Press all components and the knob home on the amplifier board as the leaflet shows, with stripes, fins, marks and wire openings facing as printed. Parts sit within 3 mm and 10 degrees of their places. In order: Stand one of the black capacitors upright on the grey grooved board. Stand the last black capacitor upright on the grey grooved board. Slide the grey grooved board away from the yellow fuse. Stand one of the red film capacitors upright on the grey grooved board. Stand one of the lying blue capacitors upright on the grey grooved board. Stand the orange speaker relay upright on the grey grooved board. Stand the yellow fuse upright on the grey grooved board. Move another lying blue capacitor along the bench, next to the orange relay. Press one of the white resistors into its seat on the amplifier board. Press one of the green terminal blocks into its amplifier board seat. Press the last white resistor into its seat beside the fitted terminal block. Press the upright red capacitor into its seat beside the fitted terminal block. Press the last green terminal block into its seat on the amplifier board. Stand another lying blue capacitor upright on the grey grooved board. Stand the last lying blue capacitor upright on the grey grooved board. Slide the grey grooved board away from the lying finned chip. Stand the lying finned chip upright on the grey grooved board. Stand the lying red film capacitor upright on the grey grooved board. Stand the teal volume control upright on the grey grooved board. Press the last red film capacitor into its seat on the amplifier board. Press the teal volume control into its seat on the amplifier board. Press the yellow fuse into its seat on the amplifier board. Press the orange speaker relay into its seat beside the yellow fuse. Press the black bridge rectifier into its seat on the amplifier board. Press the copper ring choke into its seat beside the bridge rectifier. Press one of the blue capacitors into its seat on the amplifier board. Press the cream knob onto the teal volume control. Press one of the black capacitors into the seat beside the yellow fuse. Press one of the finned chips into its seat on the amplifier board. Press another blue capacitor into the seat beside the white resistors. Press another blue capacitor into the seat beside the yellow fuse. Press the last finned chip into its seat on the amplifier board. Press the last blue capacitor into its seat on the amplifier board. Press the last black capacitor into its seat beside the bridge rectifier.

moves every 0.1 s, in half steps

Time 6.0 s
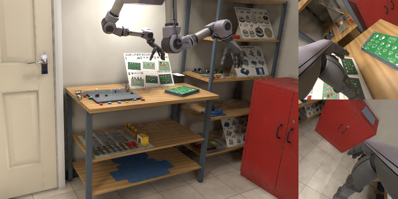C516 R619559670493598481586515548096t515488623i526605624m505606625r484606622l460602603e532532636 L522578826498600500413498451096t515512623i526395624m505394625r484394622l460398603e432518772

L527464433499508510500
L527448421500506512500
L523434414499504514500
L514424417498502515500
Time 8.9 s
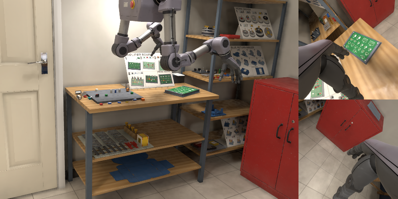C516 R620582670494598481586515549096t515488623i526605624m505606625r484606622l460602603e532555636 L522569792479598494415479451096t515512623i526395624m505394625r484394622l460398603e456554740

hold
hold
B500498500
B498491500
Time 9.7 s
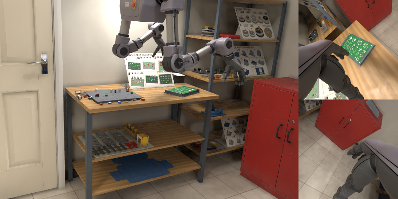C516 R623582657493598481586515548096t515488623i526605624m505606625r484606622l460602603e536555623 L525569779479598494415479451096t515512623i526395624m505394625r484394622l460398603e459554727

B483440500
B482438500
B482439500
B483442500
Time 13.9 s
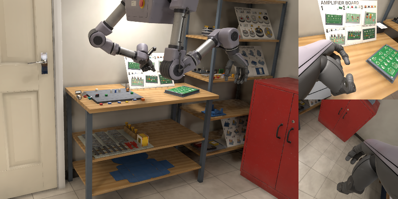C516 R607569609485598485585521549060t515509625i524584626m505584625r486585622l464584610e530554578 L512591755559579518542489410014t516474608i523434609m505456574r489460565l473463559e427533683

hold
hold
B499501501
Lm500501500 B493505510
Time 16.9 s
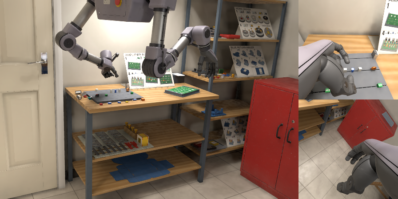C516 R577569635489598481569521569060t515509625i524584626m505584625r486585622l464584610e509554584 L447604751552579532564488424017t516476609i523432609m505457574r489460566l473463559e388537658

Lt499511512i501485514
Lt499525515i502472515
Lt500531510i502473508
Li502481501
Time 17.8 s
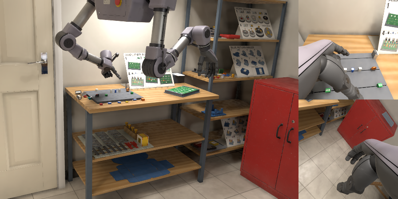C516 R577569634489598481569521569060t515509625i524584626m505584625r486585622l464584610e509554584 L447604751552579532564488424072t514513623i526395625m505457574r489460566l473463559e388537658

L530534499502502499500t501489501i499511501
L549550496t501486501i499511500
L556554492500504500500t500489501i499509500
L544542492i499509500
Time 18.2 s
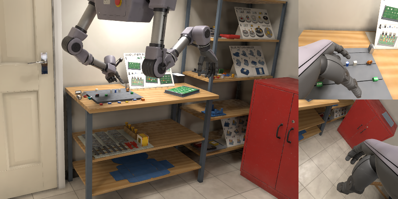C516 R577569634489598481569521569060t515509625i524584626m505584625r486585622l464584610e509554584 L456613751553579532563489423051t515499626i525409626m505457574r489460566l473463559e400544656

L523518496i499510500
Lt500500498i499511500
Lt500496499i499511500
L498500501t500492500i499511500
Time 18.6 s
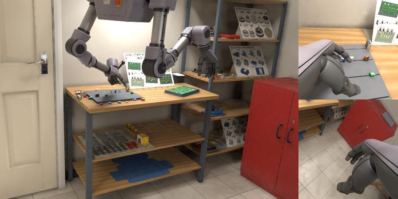C516 R577569635489598481569521569060t515509625i524584626m505584625r486585622l464584610e509554584 L458615750553579531563489423042t515495625i523420626m505457574r489460566l473463559e403545656

Lt500490500i500505500
Lt500490500i500504500 B496504500
Lt500491500 B489512500
Lt500502500i500502500 B480521500
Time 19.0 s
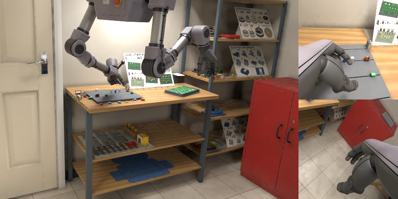C516 R575568635489598481570521569060t515509625i524584626m505584625r486585622l464584610e507554584 L457615750553579531563488423025t515483625i523429626m505457574r489460566l473463559e400545656

Lt501490498i499513497m500500499r500500499l500500499 B472528500
Lt500498500i500500499m500499500r500501500l500499500 B466535500
Lt500495500i500497500r500500501l500500501 B460541500
Lm500500501r500500501l500500501 B457544500
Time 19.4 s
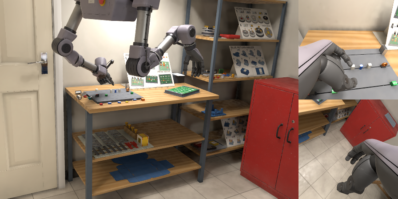C516 R555569635489598481569521569060t515509625i524584626m505584625r486585622l464584610e488554585 L437615751553579531563489423020t515479624i522432625m505456574r489460566l473462559e381545656

B453548499
B452549499
B452549500
B453549500
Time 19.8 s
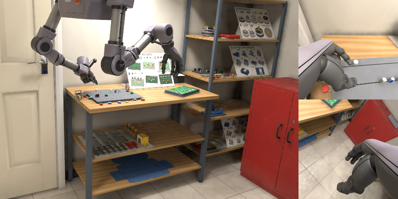C516 R526569635489598481570521569060t515509625i524584626m505584625r486585622l464584610e459554585 L408615751553579531563489423020t515478624i523430625m505457575r489460567l473462560e353545657

B456546500
B459543500
B464537500
B469531500
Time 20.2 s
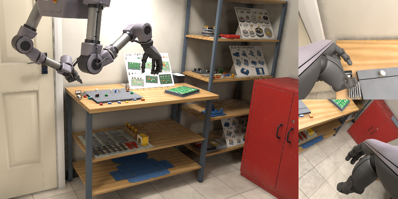C516 R501569636489598481570521569060t515509625i524584626m505584625r486585622l464584610e434554586 L383615752553579531563489423019t515478624i523430625m505457575r489460567l473462560e327545657

B477524500
B484517500
B493508500
hold
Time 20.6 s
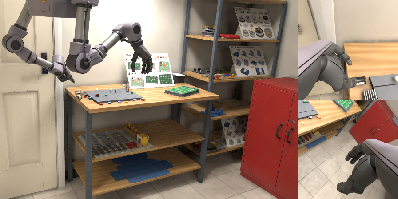C516 R490569636489598481570521569060t515509625i524584626m505584625r486585622l464584610e423554586 L372615752553579531562489423019t515478624i523430625m505457575r489460567l473462560e317545658

hold
hold
hold
L497514499
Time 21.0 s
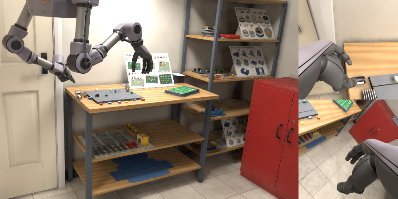C516 R491569636489598481570521569060t515509625i524584626m505584625r486585622l464584610e424554586 L373615752553579531563489423019t515478624i523430625m505457575r489460567l473462560e317545658

L497530499
L497546499
L496552498
L496544498
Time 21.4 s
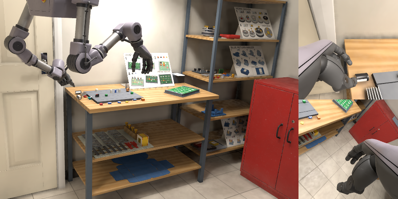C516 R491569636489598481570521569060t515509625i524584626m505584625r486585622l464584610e423554586 L372622752553579531563489423019t515478624i523430625m505457575r489460567l473462560e319547660

L499530498
L500516500
hold
hold
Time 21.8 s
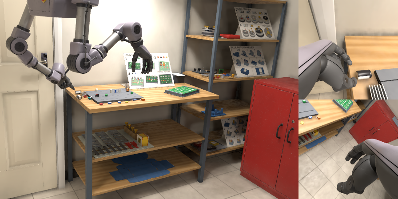C516 R491569636489598481570521569060t515509625i524584626m505584625r486585622l464584610e423554586 L372628752553579531563489423019t515478624i523430625m505457575r489460567l473462560e320548661

hold
L523510514
L543522526
L544528527
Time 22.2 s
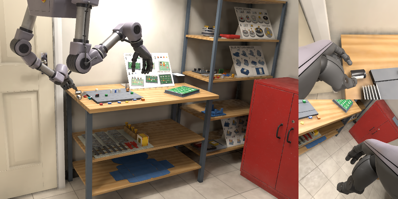C516 R491569636489598481570521569060t515509625i524584626m505584625r486585622l464584610e423554586 L376630755553579531563489423019t515478624i523430625m505457575r489460567l473462560e325550664

L525530515
L509526507
L503520501
L500510500
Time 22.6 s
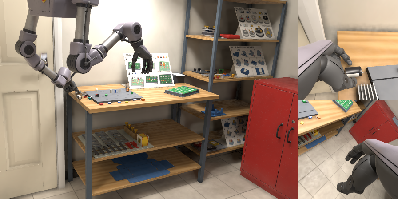C516 R491569636489598481570521569060t515509625i524584626m505584625r486585622l464584610e423554586 L380635757553579531563489423019t515478624i523430625m505457575r489460567l473462560e329552668

L499506498
L500502500
hold
hold
Lt500496500i500502500
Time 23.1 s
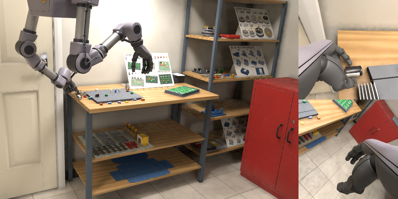C516 R491569636489598481570521569060t515509625i524584626m505584625r486585622l464584610e423554586 L380636757553579531563488423019t515477624i523430625m505457575r489460567l473462560e330552668

Lt500494500i500503500
Li500503500
Lt500495500i500503500
Lt500496500i500503501
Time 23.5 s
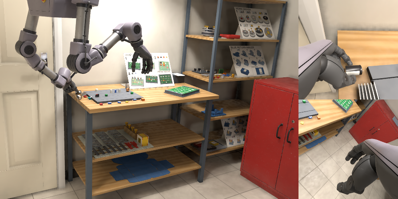C516 R491569636489598481570521569060t515509625i524584626m505584625r486585622l464584610e423554586 L380636757553579531563489423011t515471624i522433625m505457575r489460567l473462560e330552668

Lt500496500i500503500
Lt500498499i500502499r500500499
Lt500492497i499508497m500500497r500500498l500500498
Lt501485495i499514495r500500497
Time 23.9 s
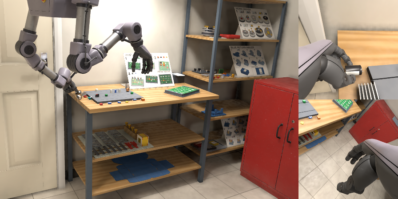C516 R491569636489598481570521569060t515509625i524584626m505584625r486585622l464584610e423554586 L380636757553579531563489423009t514469624i522435625m505456573r489460565l473462559e330552668

Lt502484495i499515495m500500497r500500497l500500497
Lm500500497r500500497
Lm500500497r500500497l500500498
Lt504485496m500500497r500500497l500500498
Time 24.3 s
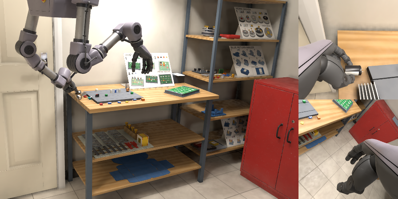C516 R491569636489598481570521569060t515509625i524584626m505584625r486585622l464584610e423554586 L380636757553579531563489423008t514469624i522435625m505456569r489460561l473462556e330552668

Lm500500497r500500497l500500498
hold
L500496500m500500497r500499497l500499498
L500488500
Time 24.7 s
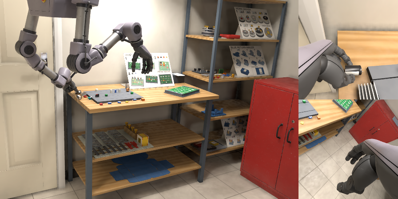C516 R491569636489598481570521569060t515509625i524584626m505584625r486585622l464584610e423554586 L380635757553579531562489423008t514469624i522435625m505456566r488459558l473462554e330552668

L500478500m500500497l500499498
L500468500m500499498r500499499l500499498
L506456499503506505500
L518448499505516513500
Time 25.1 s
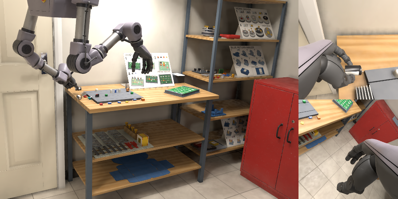C516 R491569636489598481570521569060t515509625i524584626m505584625r486585622l464584610e424554586 L380628757552580530560491421008t514469624i522435625m505456563r488458556l472461552e328551665

L530454499509526523500t504485495i499515495m500499499r500499499l500499499
L541468499513536530500
L552482497518546538500
L561488494521554548500
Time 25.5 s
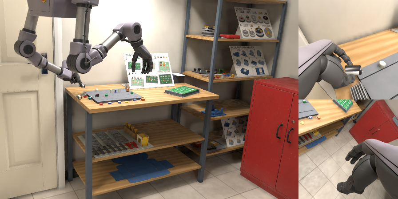C516 R491569636489598481570521569060t515509625i524584626m505584625r486585622l464584610e423554586 L389622756539588526535512407009t514469624i522435625m505455563r488457556l472460551e331551663

L566488493526560555500
L568486492527562556500
L566484493528560558500
L567482495530560559500
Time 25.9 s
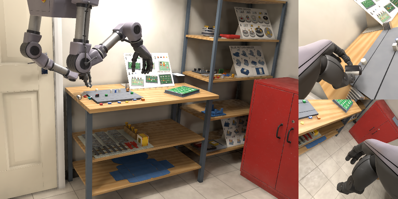C516 R491569636489598481570521569060t515509625i524584626m505584625r486585622l464584610e423554586 L402619755511594532483534407009t514469624i522435625m505455562r488457555l472460551e339553662

L567480495531558560500
L564478494533556559500
L567476495534556561500
L565474496535552558500
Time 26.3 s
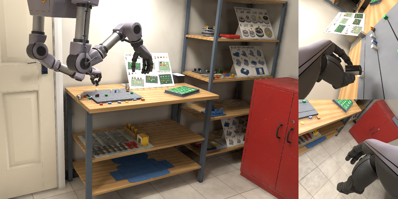C516 R491569636489598481570521569060t515509625i524584626m505584625r486585622l464584610e423554586 L415614755488584553435534432009t514469624i522435625m505455562r488457555l472460551e348554662

L561474496533548555500
L554478496530540547500
L543490498525532539500
L534508498519524528500
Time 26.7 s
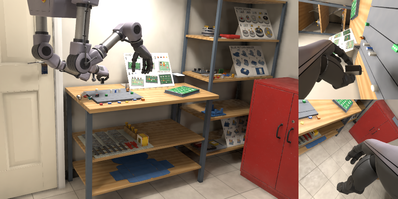C516 R491569636489598481570521569060t515509625i524584626m505584625r486585622l464584610e423554586 L425610755480565573411518459009t514469624i522435625m505455562r488457555l472460551e355554662

L520524498510516517500
L507528500
L500522500501502502500t505485495
hold
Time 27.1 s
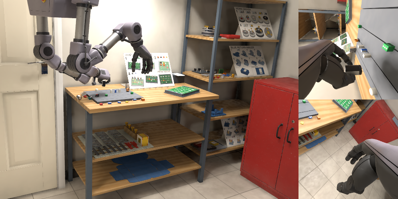C516 R491569636489598481570521569060t515509625i524584626m505584625r486585622l464584610e423554586 L427614755480561576408515464009t515469624i522435625m505455562r488457555l472460551e356555666

hold
hold
hold
L497518499510512497500
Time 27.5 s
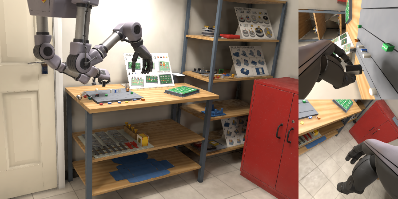C516 R491569636489598481570521569060t515509625i524584626m505584625r486585622l464584610e423554586 L427614755481561577408516464009t516469624i522435625m505455562r488457555l472460551e356555666

L493538497516522495500
L489550497510518497500t502485495
L495542499
L502530499
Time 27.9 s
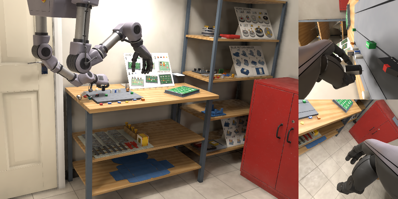C516 R491569636489598481570521569060t515509625i524584626m505584625r486585622l464584610e423554586 L426623755490556582405519475009t515469624i522435625m505455562r488457555l472460551e351556673

L500522500
L498514501
L500508500
hold
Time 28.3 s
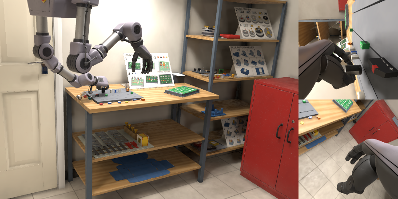C516 R491569636489598481570521569060t515509625i524584626m505584625r486585622l464584610e423554586 L426626755490556582405519475009t515469624i522435625m505455562r488457555l472460551e352556675

L500504500
L500504500
hold
L500502500
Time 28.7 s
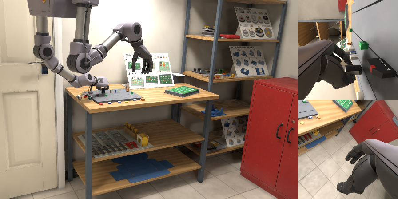C516 R491569636489598481570521569060t515509625i524584626m505584625r486585622l464584610e423554586 L426626755490556582405519475009t515469624i522435625m505455562r488457555l472460551e352556676

L500502500
hold
hold
L500504500
L500506500
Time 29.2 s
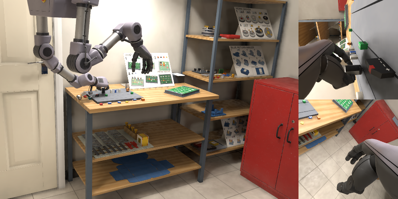C516 R491569636489598481570521569060t515509625i524584626m505584625r486585622l464584610e423554586 L426627755490556582405519475009t515469624i522435625m505455562r488457555l472460551e352556676

L500506500
L500504500
L500504500
Lt502489497i499511497
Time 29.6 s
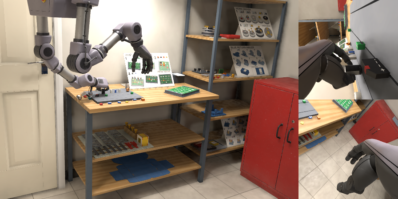C516 R491569636489598481570521569060t515509625i524584626m505584625r486585622l464584610e423554586 L426628755490556582405519475009t515469624i522435625m505455562r488457555l472460551e352556677

Lt501496499i500504499
Lt500501500i500499500
hold
Lt500501500
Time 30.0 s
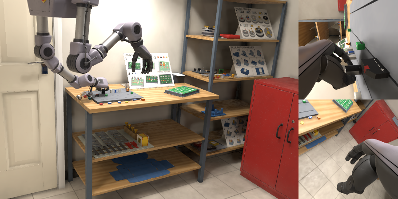C516 R491569636489598481570521569060t515509625i524584626m505584625r486585622l464584610e423554586 L426628755490556582405519475011t515470624i522433625m505455562r488457555l472460551e353556677

Li500499500
Lt500503500i500497500
Lt501504500i501496500
Lt500504500m500501502r500501502l500501501
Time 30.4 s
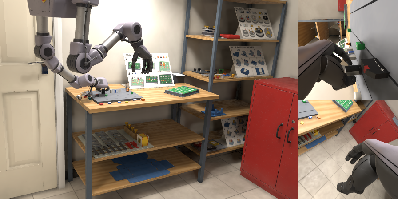C516 R491569636489598481570521569060t515509625i524584626m505584625r486585622l464584610e423554586 L426628755490556582405519475014t515472624i522431625m505455562r488457555l472460551e353556677

Lt500504500m500501505r500501505l500501504
Lt500503500m500500506r500502507l501503505
Lm500500506r500502506l501502506
Lt500502500m500500506r500501505
